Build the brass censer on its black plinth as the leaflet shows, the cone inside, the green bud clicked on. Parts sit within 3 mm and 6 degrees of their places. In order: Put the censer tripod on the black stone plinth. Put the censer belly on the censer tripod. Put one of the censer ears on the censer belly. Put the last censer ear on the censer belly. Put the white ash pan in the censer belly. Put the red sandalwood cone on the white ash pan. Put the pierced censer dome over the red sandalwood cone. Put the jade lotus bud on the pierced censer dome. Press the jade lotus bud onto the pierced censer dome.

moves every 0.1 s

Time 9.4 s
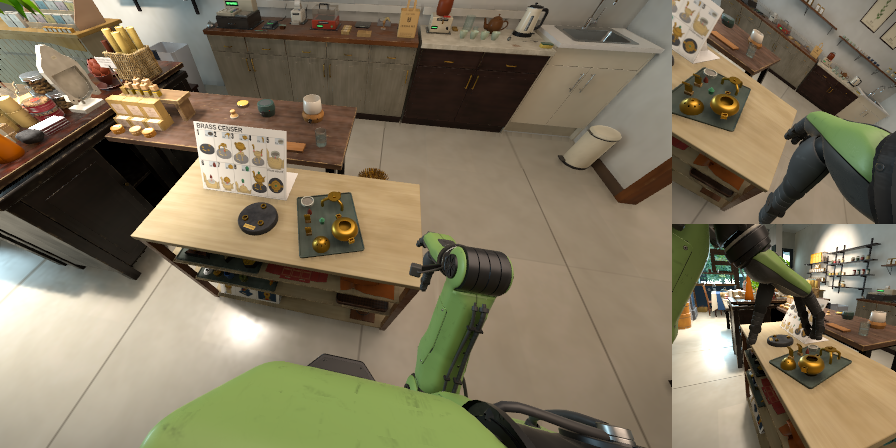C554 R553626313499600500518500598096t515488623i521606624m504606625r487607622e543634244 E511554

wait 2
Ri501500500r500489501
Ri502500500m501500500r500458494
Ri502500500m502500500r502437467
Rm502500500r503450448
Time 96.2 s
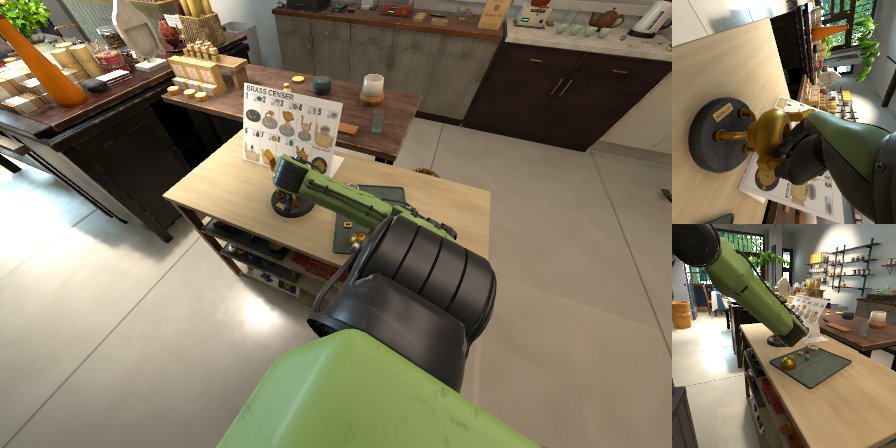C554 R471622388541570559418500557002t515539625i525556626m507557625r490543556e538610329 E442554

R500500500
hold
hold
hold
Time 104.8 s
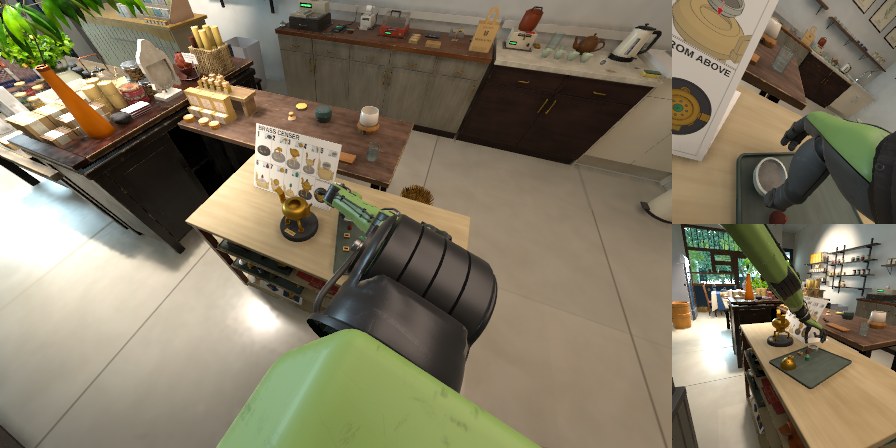C554 R514689408504600502564496576071t515504624i524590626m507590625r490540566e531613327 E442554

R500513498499499502500
R500515498499499502500
R499513499499499502500
R500510499499499501500
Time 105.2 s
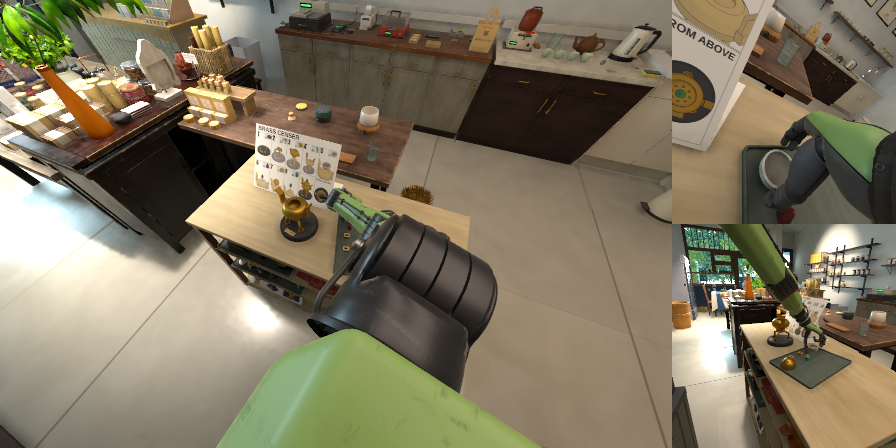C554 R514694407501600501563499577071t515504624i524590626m507590625r490540566e528614327 E442554

R500505500
hold
hold
hold
Rt500506500i500496500m500495500
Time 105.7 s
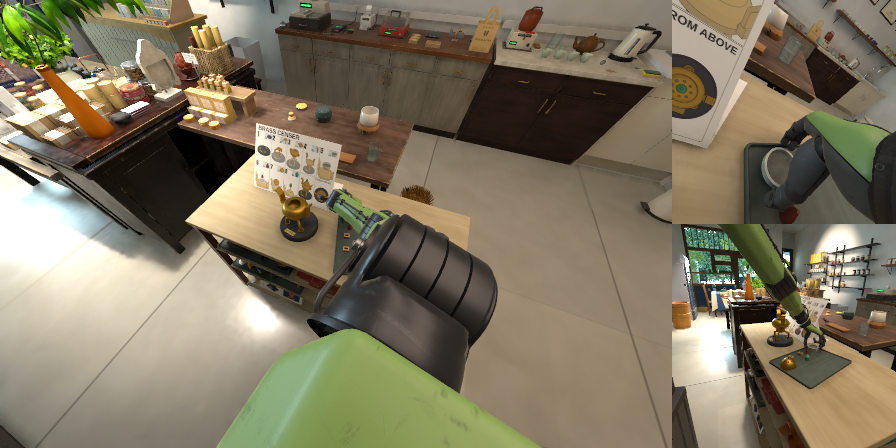C554 R514696407500600500563500578071t515504624i524590626m507590625r490540566e527614327 E442554

hold
Ri500496500m500495500
Rt500504500i500496500m500495500
Rt500504500i500496500m500495500
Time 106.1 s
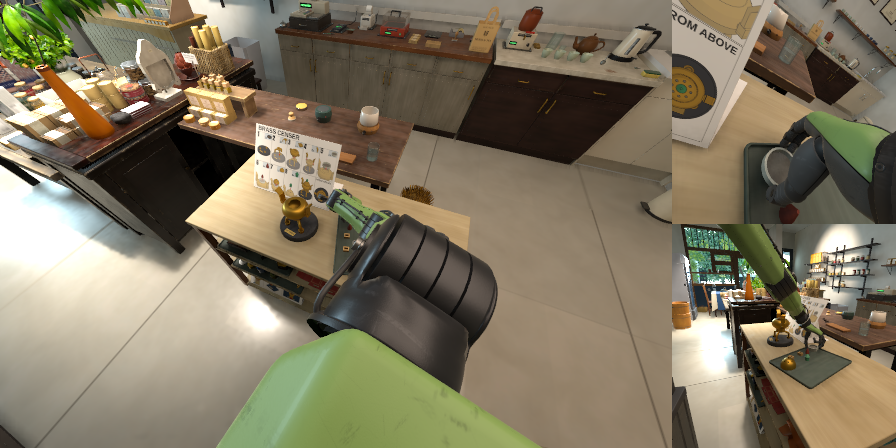C554 R514696407500600500563500578060t515510624i524585626m506584625r490540566e527614327 E442554

Rt500504500i500496500m500495500
Rt500504500i500495500m500495500
Rt500499500i500495500m500499500
Ri500495500
Rt500503500i500499500m500498500
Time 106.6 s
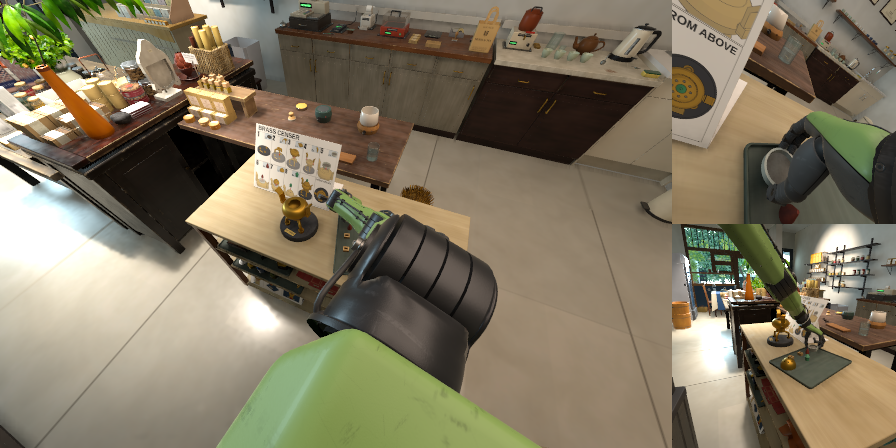C554 R514696407500600500563500578054t515511624i524579626m506580626r490540566e527614327 E442554

Rt500510500i500498500m500495499r500500498
Rt501516498i500496499m500493498r500500497
Rt501516498i499494499m500493498
Rt501516498i499493499m500491498r500500497
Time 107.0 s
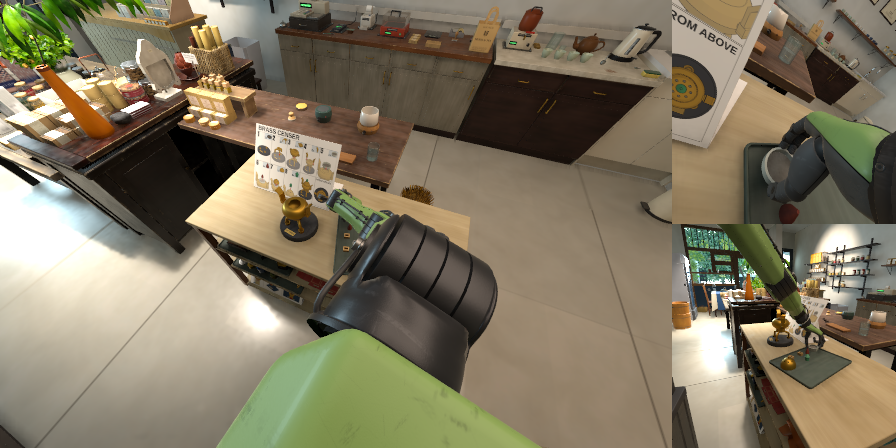C554 R514696407500600500563500578051t515514624i524579625m507579625r490540563e527614327 E442554

Ri499492499r500500497
hold
Rr500500497
R500493500501501499500
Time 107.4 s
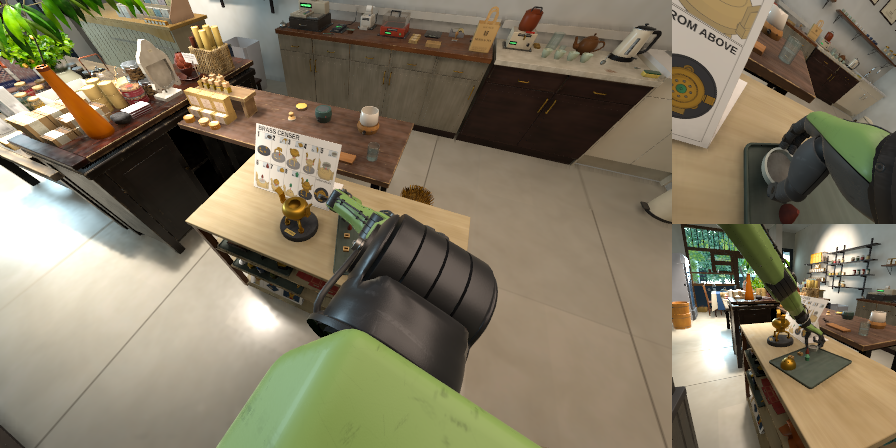C554 R514696407500600500563500578050t515513624i524579625m507579625r490540559e527614327 E442554

R499482500501504498500
R494470501502504497500r500501498
R484461503502501497500
R473458505501495498500
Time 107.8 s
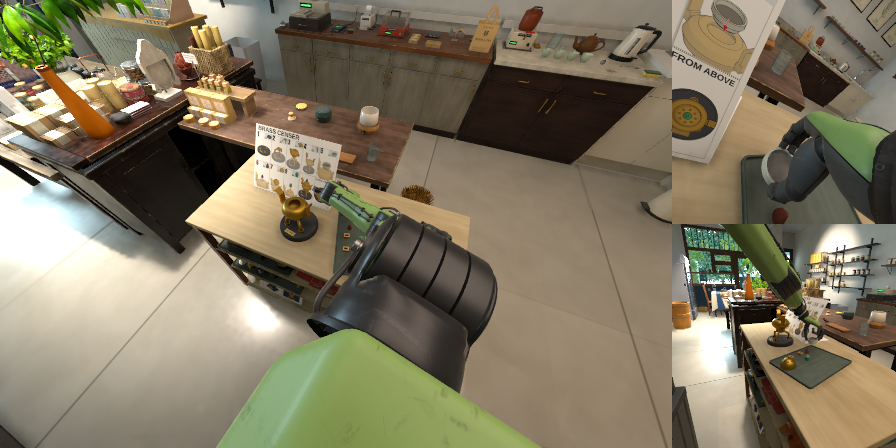C554 R510683408504600503565496576050t515513624i524578625m507579625r490541557e531613327 E442554

R464459507500490498500r500501499
R459461508499487499500
R457462507499485499500
R457463504499485500500r500501499
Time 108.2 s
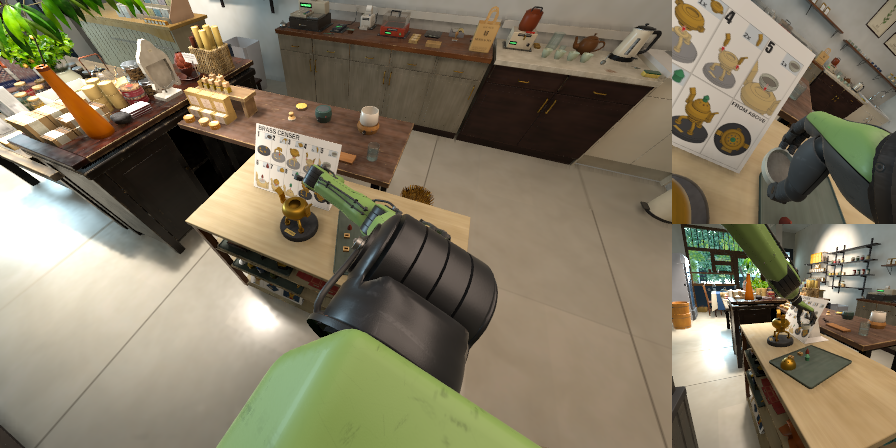C554 R494667411505600503549495587050t515513624i524578625m507579625r490542556e528611330 E442554

R457463501500485500500
R456465497500484501500
R454468493501482501500
R452475486500482501500
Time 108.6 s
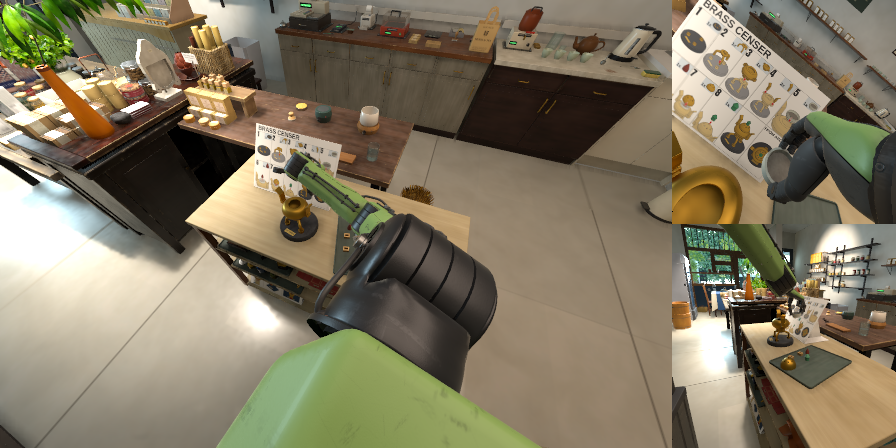C554 R476653409503600505528495596050t515513624i524578625m507579625r490543556e522610331 E442554

R451482479499481501500
R456494474498483501500
R465506473497485501500
R477516478497490501500
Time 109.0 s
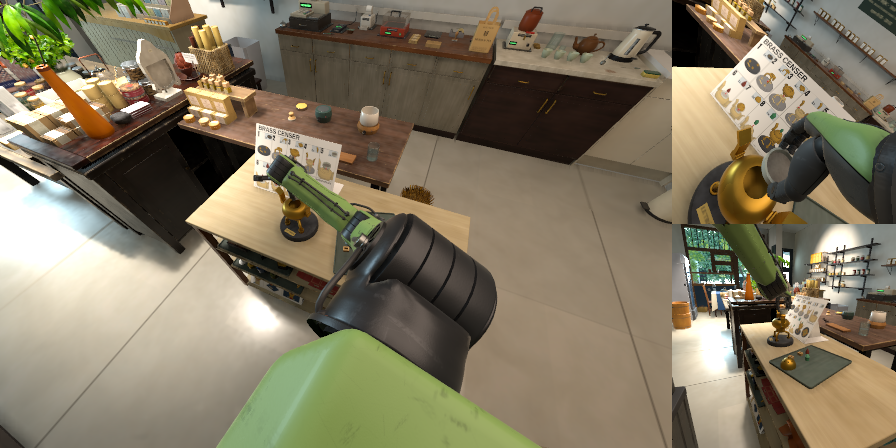C554 R461651400502600502507497600050t515513624i524578625m507579625r490543556e516614328 E442554

R489521489498494501500
R497518497
R500510500
hold
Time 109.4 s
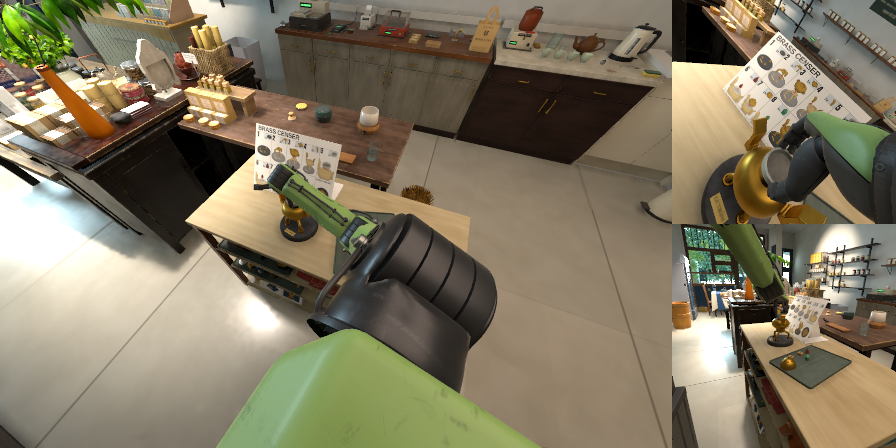C554 R458658397501600501502499600050t515513624i524578625m507579625r490543556e515616325 E442554

hold
hold
R499501500500499500500
R499503500501497499500
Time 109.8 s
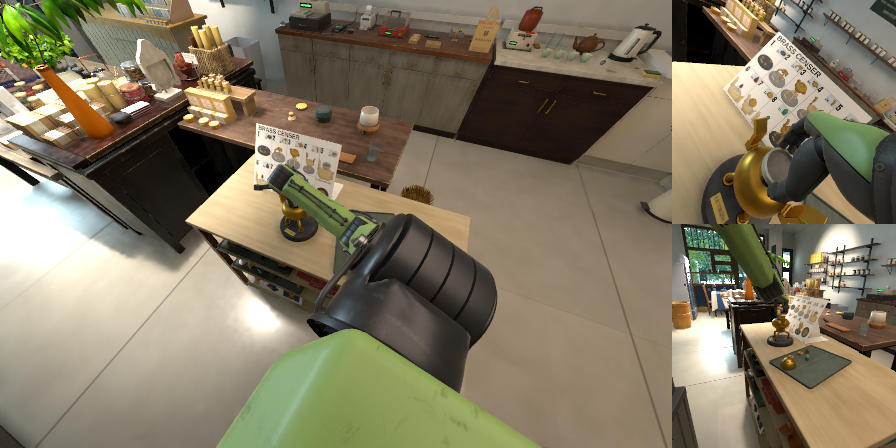C554 R458659398501600501501499600050t515513624i524578625m507579625r490543556e515616325 E442554

R499504500501496499500
R500504499
R500505499
R500505500
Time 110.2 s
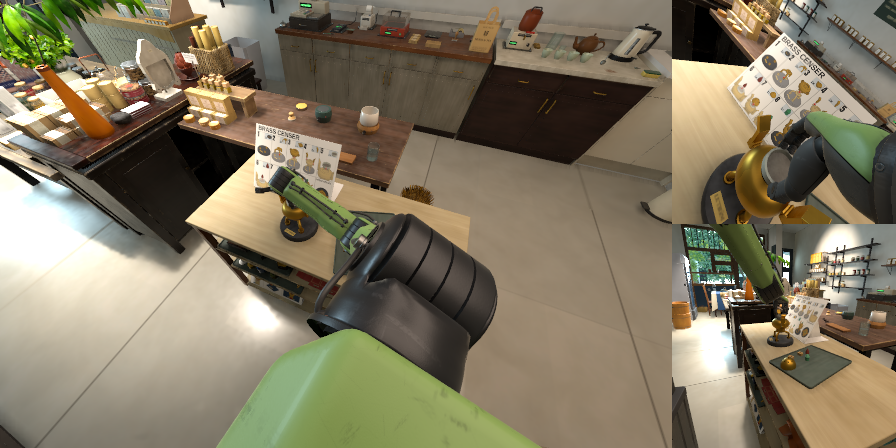C554 R458661398501600501498499600050t515513624i524578625m507579625r490543556e516617325 E442554

R500505500500500501500
R500504500
R500505499
R500505500
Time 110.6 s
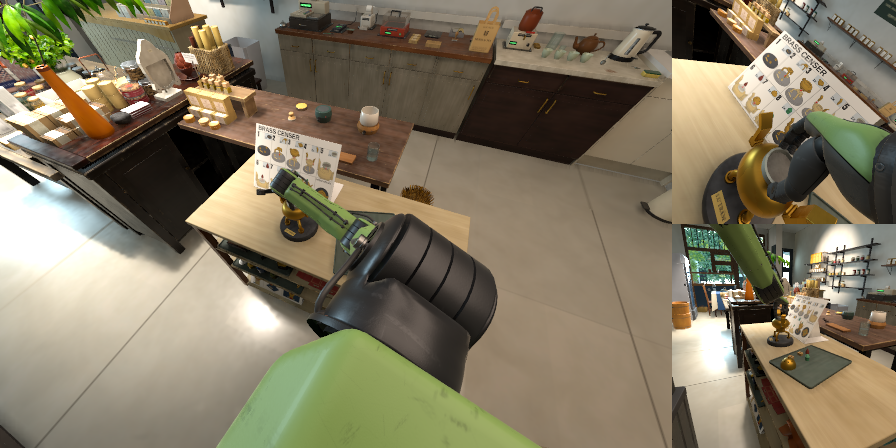C554 R458663397501600501498499600050t515513624i524578625m507579625r490543556e516617324 E442554

R500504500500499500500
hold
hold
hold
Rt500508499i500497499m500496499
